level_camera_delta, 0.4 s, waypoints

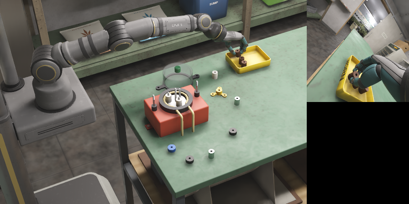R 267 1133 1603, 24 97 4, 96 -24 15, 14, tips 13 25 104, 20 52 105, 6 51 105. Base. Camera 1173, -3 65 76, 100 5 0

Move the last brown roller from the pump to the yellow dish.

R500512500500502500486t500506499i499498500m500497499 B500500500
